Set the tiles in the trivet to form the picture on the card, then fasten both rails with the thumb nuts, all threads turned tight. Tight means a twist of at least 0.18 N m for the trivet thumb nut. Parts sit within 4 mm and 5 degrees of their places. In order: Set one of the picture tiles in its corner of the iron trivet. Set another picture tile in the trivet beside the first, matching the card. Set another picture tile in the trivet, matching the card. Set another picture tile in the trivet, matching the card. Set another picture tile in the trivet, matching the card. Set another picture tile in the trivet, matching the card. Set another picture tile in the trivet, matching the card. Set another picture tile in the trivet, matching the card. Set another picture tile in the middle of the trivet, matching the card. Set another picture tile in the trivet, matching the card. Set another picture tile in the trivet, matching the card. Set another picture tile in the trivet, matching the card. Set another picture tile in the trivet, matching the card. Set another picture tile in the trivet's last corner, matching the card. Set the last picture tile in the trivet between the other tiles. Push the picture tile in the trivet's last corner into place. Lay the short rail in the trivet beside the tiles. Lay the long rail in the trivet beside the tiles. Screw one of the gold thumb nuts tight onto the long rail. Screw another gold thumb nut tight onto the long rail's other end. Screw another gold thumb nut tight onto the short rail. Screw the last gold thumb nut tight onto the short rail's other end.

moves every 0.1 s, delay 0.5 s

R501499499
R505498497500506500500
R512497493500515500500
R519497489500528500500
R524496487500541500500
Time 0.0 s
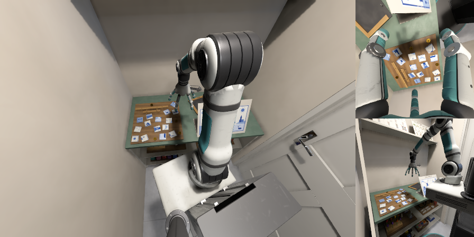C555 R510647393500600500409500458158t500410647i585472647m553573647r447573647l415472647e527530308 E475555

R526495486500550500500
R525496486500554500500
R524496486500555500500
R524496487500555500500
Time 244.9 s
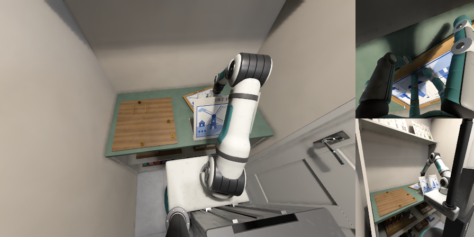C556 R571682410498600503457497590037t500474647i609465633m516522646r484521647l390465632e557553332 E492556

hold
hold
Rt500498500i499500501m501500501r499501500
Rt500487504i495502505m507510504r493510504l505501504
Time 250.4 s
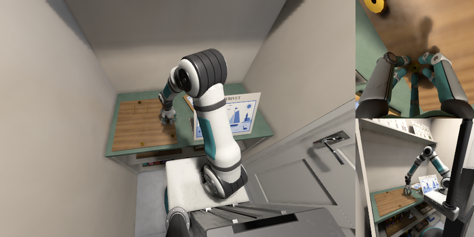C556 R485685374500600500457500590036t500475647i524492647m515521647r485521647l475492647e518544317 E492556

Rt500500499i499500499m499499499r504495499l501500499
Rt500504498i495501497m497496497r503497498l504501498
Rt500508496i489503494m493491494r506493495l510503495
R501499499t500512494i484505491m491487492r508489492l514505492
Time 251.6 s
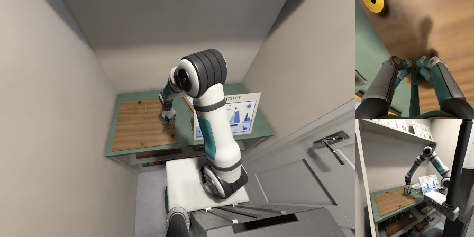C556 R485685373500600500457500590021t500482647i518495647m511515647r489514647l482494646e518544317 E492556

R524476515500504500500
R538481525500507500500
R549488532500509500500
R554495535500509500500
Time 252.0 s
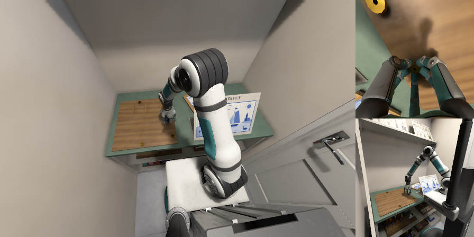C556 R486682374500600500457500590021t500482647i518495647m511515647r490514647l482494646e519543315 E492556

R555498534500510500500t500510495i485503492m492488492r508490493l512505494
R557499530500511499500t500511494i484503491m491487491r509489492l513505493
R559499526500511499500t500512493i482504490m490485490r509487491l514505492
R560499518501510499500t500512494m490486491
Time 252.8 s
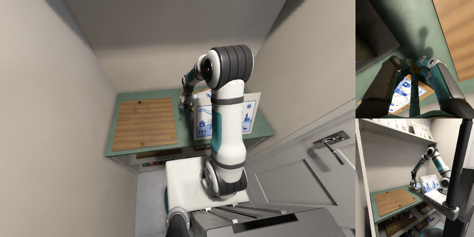C556 R525674398500600499481501598020t500482647i517495647m511515647r490514647l482494646e537544323 E492556

R510506499500501499500t500509496i487502494m493490494r507492494l510504495
R503504499
Rm493490494
hold
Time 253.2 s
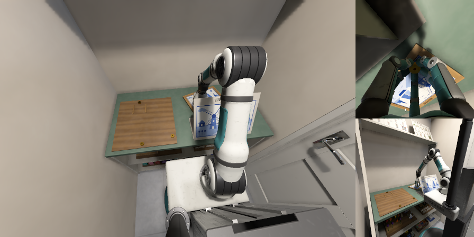C556 R545675400499600500491500600020t500482647i517495647m511515647r489514646l482494646e545544324 E492556

hold
hold
hold
R500502499
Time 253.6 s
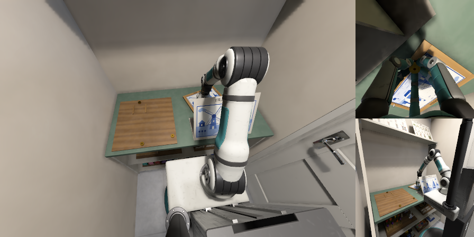C556 R548677400500600499492501600021t500481647i518494647m511515647r490514646l482494647e546545325 E492556

R500504499
R501505499
R501505500501500500500
R501504499
R500504499
R500504499t500510495i486502493m492490494l511504495
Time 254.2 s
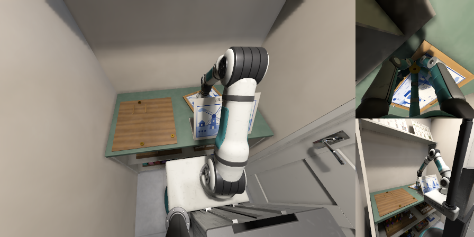C556 R548678400500600499492501600021t500481647i518494647m511515647r490514646l482494647e546546326 E492556

R501499499t500511494i485503492m491489493r507490494l513504493
Ri484503491m491488492r508489493l513505493
hold
R500499499
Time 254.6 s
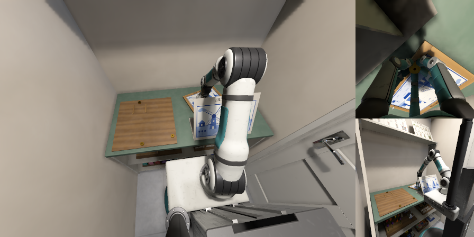C556 R548680400500600500492500600021t500482647i518494647m511515647r490514646l482494647e546546327 E492556

hold
hold
Rt500509496i487502494m493491495r506491495l511504495
R501499499
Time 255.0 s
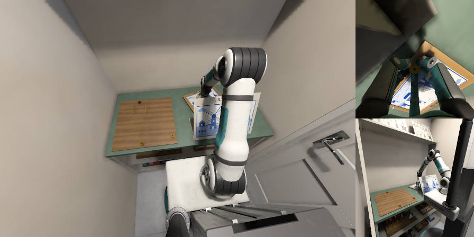C556 R548680400500600500492500600020t500482647i517495647m511515647r489514646l482494647e546546326 E492556

R502499499500501500500
R502500500t500509495m493490494l511504494
hold
R500500500
R499500500t500511494i484502491m491488492r508490493l513505493
R499500500t500512494i483503490m490487491r509488492l514505492
R499500499i482503490m490486491l515505492
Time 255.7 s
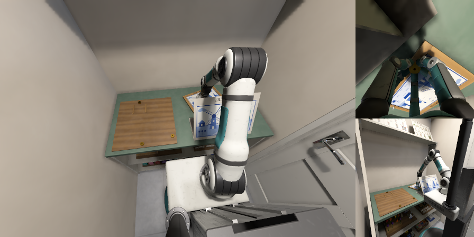C556 R548680400500600500493500600021t500482647i517495647m511515647r489514647l482494647e546546326 E492556

R499500498t500511495i484502492m491488493r509489493l514505493
Rt500512494i483503491m490487492r510488492l515505492
R500500497
R501501497m490486491
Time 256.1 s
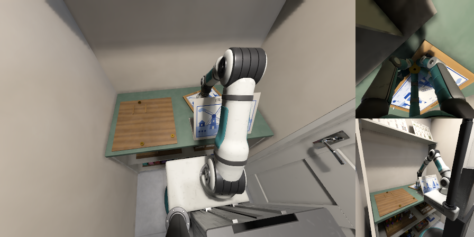C556 R548680400500600500493500600021t500482647i517495647m511515647r489514646l482494647e546546327 E492556

hold
R502501498
hold
R503501499
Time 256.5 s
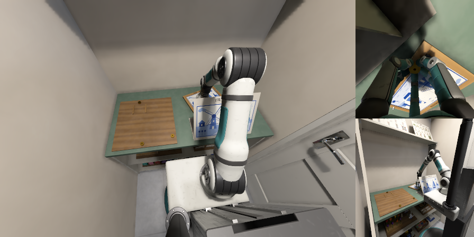C556 R548680400500600500493500600021t500482647i517495647m511515647r489514647l482494647e546546326 E492556

hold
R501499501
hold
R501499501
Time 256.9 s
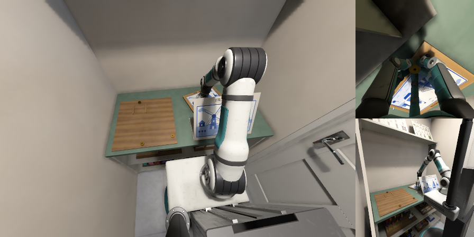C556 R548680400500600500493500600020t500482647i517495647m511515647r490515647l482494647e546546326 E492556

R500500501
R500502500
R500502500m489487491r508487492l514506492
R500502500
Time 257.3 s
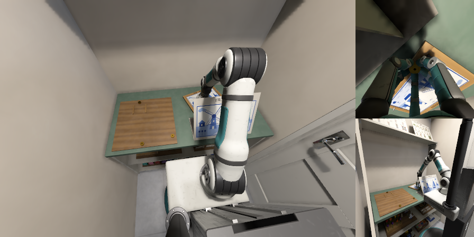C556 R548680400500600500493500600020t500482647i517495647m511515647r490514646l482494647e546546327 E492556

R500501500
hold
hold
R501500500500515500500t500514493i481504489m488486490r511487491l517507490
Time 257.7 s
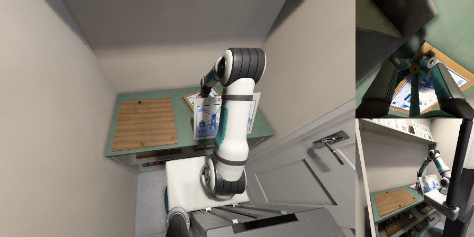C556 R548681400500600500493500600020t500482647i517494647m511515647r490514646l482494647e546547327 E492556

R501500500500531500500t500514492i480504488m488485489r511486490l518507489
R500500500500542500500
R500500499500548500500
R501500499501551500500
R501500499501552500500
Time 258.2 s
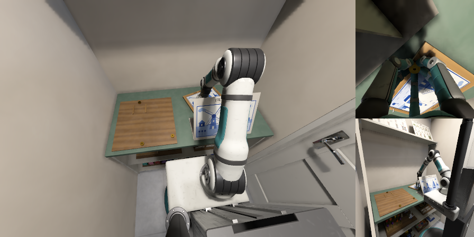C556 R548682400500600500495500600020t500482647i517494647m511515647r489514646l482494647e546547328 E492556

R500500499500552500500
R500500499500551500500
R500500499500551500500
R500500499500551500500
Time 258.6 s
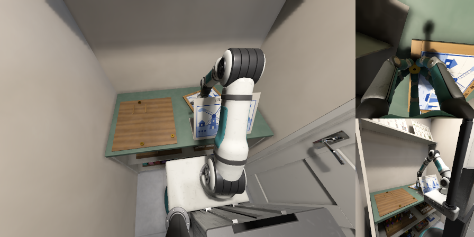C556 R548682400500600499557500582020t500482647i517494647m511515647r489514646l482494647e546547328 E492556

R500500499500551500500
R500500499500551500500
R500500499500552500500
R500500499500552500500
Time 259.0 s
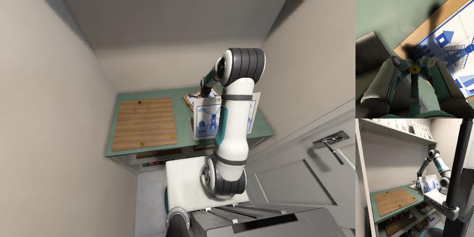C556 R548682400500600500598500519020t500482647i517495647m511515647r489514646l482494647e546547328 E492556

R500500499500551500500
R500500499500548500500t500511494i485503492m490489492r508488492l513505492
R500500499500536500500t500504499i495501498m496496498r503496498l505502498
R500500499500518500500t500499500i501500500m500501500r500501500l499500500
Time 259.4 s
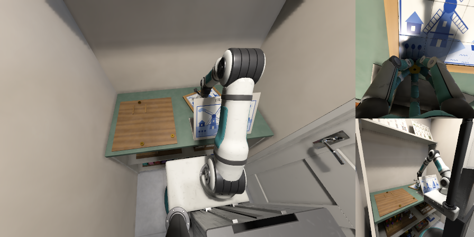C556 R548682400500600499583500445020t500482647i517495647m511515647r490514646l482494646e546547328 E492556

R500499499500494500500
R500499500500473500500m500500499r499500500
R501500500501459500500t500499499i500499499m500500499r499500499l499500499
R501500499501452500500t500497499i502498499m502501499r498502499l497499499
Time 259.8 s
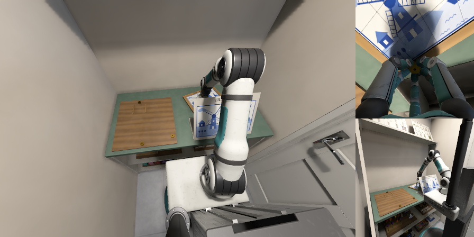C556 R548682400500600499525500403020t500482647i517495647m512515647r490514646l482494646e546547328 E492556

R500499499500449500500t500494500i506496499m504505500r497506499l493498500
R500498500500448500500m503504500l495498500
R501499499500448500500i503499500
R501499499500449500500m500501500r499501501
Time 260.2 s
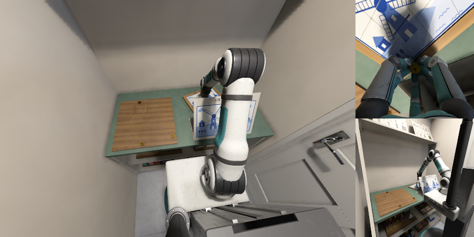C556 R548682400500600499542499409024t500481647i520495647m512517647r488516647l481494647e546547328 E492556

R501499499500449501500
R501499499500449501500
R501499499500449500500
R500499500500449500500l500500501
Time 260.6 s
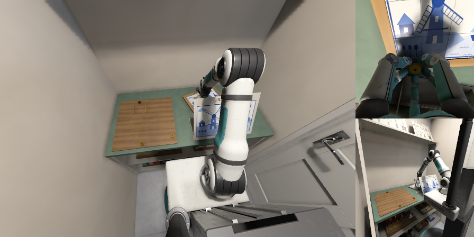C556 R548682400500600500593500464034t500475647i524492646m515520647r485520646l476492646e546547327 E492556

R500499500500449500500
R501500499500449500500t500502500i499500500m499499500r501498500
R501499499500449500500t500505500i496501500m497496500r503496500l504502500
R500499499500451500500t500505500r503496500l505502500
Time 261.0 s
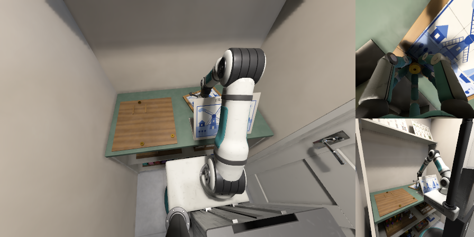C556 R548682400500600500592500539035t500475647i524492646m515521647r485521647l475492646e546547327 E492556

R500499499500464500500t500505500i496502500m497496500r504495500l506502500
R500499499500480500500t500505500i496502500m497496500r504495500l506502500
R501499499500491500500t500501500i496502500m497496500r504495500l506502500
Rt500500499i495501500m497495500r501499499l502501499
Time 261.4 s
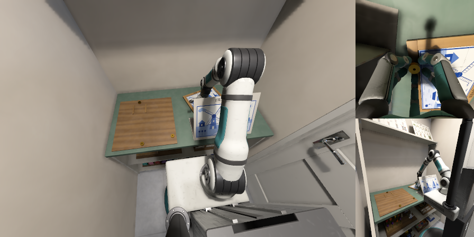C556 R548682400500600500538500592034t500476647i524492646m515520647r485520647l475492647e546547327 E492556

Ri495501500m500499499
Rt500506497i496501497m496495496r505493496l507503496
R501500499500503500500t500511496i491503494m493490493r509488493l513505493
R501500499500515500500t500512495i488504492m491488492r510486492l516505492
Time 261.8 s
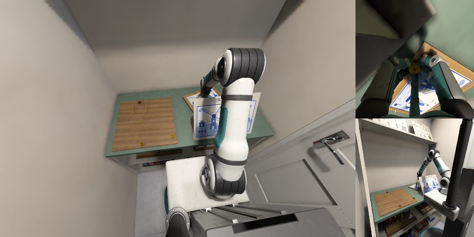C556 R548682400500600500493500600024t500480647i519494647m512516647r488516648l481494648e546547327 E492556

R501500499500529500500r509486492
R501500499500541500500
R501500499500548500500i488506493m490488492r508484492l515504492
R500500499501551500500t500512494i486506492m489487491r508483490l517504491
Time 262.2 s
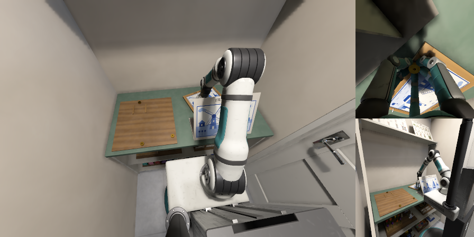C556 R548682400500600500493500600023t500480646i517494647m511515647r489516647l482494647e546547327 E492556

R500500499501552500500t500513494i484507491m488486490r509481489l519504490
R501500499500551501500t500514493i484507490m487485489r510481488l520505489
R501500499500551501500m488485489
R500500499500551500500i484508490
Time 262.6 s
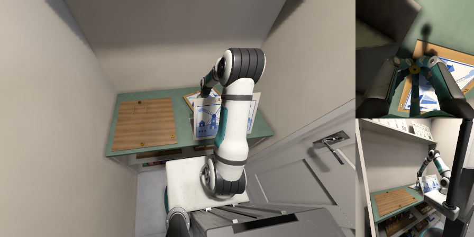C556 R548682400500600499540500592021t500482647i517494646m511514647r490516647l483495647e546547328 E492556

R500500499500551500500
R500500499500552500500r509480488
R500500499500552500500
R500500499500551500500
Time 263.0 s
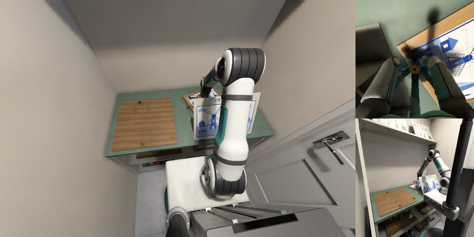C556 R548682400500600500593500538020t500482647i517494646m510514646r490515647l483495647e546547328 E492556

R500500499500551500500
R500500499500551500500
R500500499500549500500t500510495i488506493m491488493r507485492l515504492
R500500499500536500500t500504499i496502498m497496498r502495498l505501498
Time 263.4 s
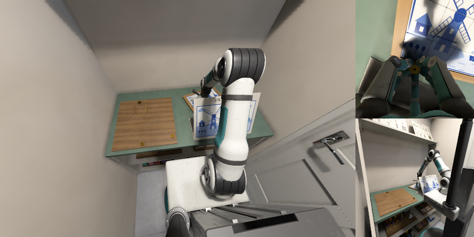C556 R548682400500600500592500462020t500482647i517494646m510514646r490515647l483495647e546547328 E492556

R500500499500518499500t500499500i501500500m500501500r499500500l499500500
R500500499500494499500
R500500499501473500500t500499499m500501499r500500499
R500500499501458500500i500500499m500500499r500501499l499500499
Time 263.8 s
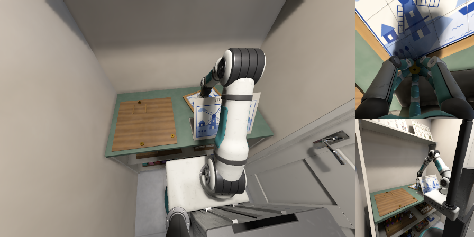C556 R548682400499600500540500408020t500482647i517494646m510514646r490515647l483495647e546547328 E492556

R501499499500451500500t500497500i502499500m502501500r499503500l497499500
R501499500500449500500t500494500i506497500m505504500r496506500l493498500
R500499500500449500500t500495500i507497500m505504500r496504500l494498500
R500499499500449500500i505498500m502503499l497499499
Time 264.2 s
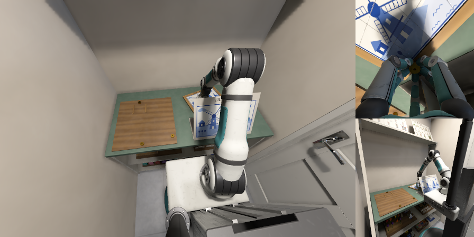C556 R548682400500600500528500404024t500480647i519494646m511516647r489516648l481494647e546547328 E492556

R501499499500449500500i501500501m500501500
R501499499500449501500i499500500
R501499499500449501500
R501499500500449500500i499500500
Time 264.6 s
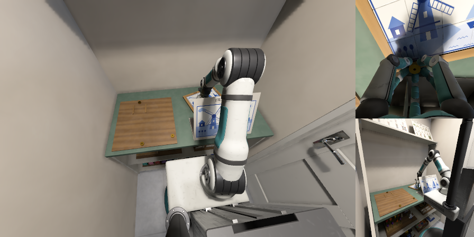C556 R548682400500600500585500447032t500476647i522493646m514519647r487520647l477493647e546547327 E492556

R500499500500449500500r500499499
R500499499500449500500
R501499499500448500500t500502500i499501500m499499500r502498500l501500501
R501499499500448500500t500505500i495502500m497496500r503496500l504501500
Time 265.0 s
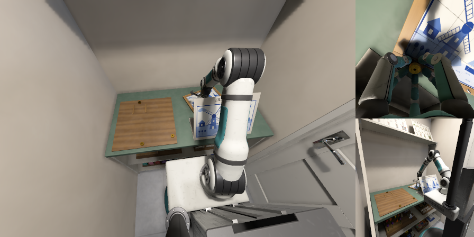C556 R548682399500600500598500521036t500474647i525492647m515521646r485521647l476492646e546547327 E492556

R500500499500452500500t500505500
R500500499500465500500t500505500i495502500m497496500r503495500l505502500
R500499499500479500500t500505500i495502500m497496500r503496500l504502500
R501499499500491500500t500505500i495502500m497496500r503496500l504502500
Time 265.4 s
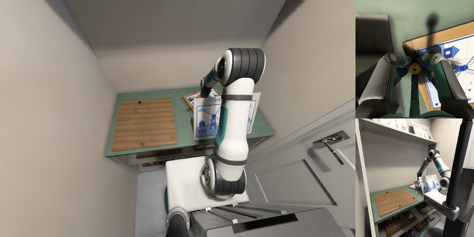C556 R548682400500600500555500583035t500474647i524492647m515520647r485520646l476492646e546547327 E492556

Rt500501500i499500500m497495500r501500500l501500500
Rt500505497i492502496m496494496r505493496l507502497
Rt500510494i485504491m492488491r510488491l513504492
R501500499500502500500l513505492
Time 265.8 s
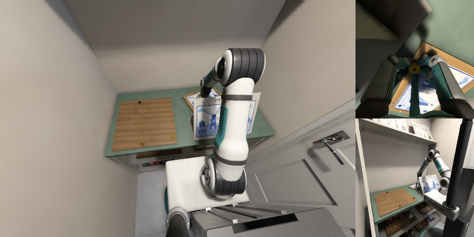C556 R548682400500600500497500600025t500480647i520494647m512517647r488516647l480493647e546547328 E492556

R501499499501515500500m493489493
R501498499501530500500i487503493m492490493r509489493l512503494
R501498499500541501500r508489493
R500499500500548501500i486504492m490490492r508488492
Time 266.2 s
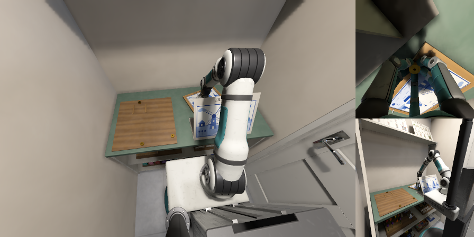C556 R548682399500600500492500600021t500482647i518495647m511515647r488515647l482494647e546547328 E492556

R500499500500551500500t500511494i484504491m489488491r509486491l515503492
R501498499500551500500t500512493i482505490m488487490r511485490l516504491
R501499499500551500500t500513493i482505489r511485489l517504490
R501499499500551500500
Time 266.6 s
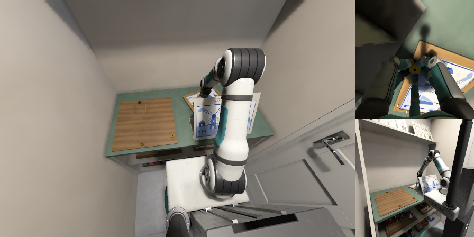C556 R548682399500600500532500595020t500482646i518495647m511514646r490515647l482495646e546547327 E492556

R500498499500551500500
R500498499500551500500
R501498499500551500500
R501499499500552500500
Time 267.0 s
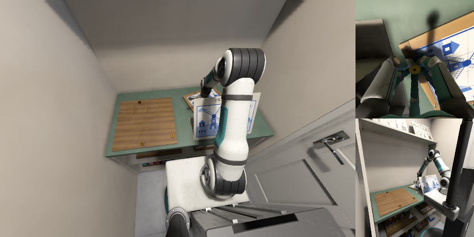C556 R548682400500600500589500546020t500482646i518495646m511514646r489514646l482495646e546547327 E492556

R500499499500552500500
R500498499500551500500
R500498499500551500500m488487490l517503491
R500499499500549500500t500510495i486503493m490490493r509489493l513502494
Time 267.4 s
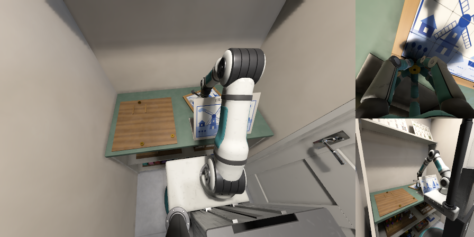C556 R548682399500600500596500471020t500482646i518495646m511514646r489514646l482495646e546547327 E492556

R500499499500536500500t500503499i495501498m497497498r503496498l505501498
R500498499500518500500t500499500i501500500m501500500r500501500l500501500
R500498499500494500500l499500500
R501499499500473500500t500499499i500500499m500501499r499500499
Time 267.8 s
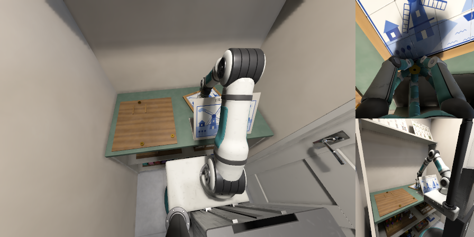C556 R548682399500600500548500412020t500482646i518495646m511514646r489514646l482495646e546547328 E492556

R501499499500459500500i500500499m500501499r499500499l499500499
R501499500500452500500t500497499i502499499m501502499r499502499l497499499
R500499500501449500500t500495500i505497500m503504501r497505500l495498500
R500499499501448500500t500494500i504497500r498505500
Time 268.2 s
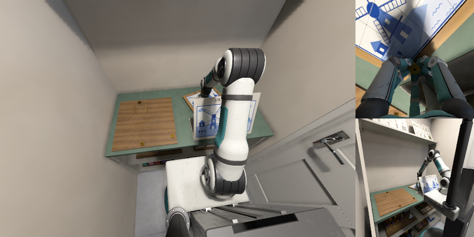C556 R548682399500600500522500403023t500480647i520495647m512515647r488516647l481494647e546547327 E492556

R501499499500449500500t500497501
R501499499500449500500m501502500r500501500
R501499499500449500500
R500499499500449500500
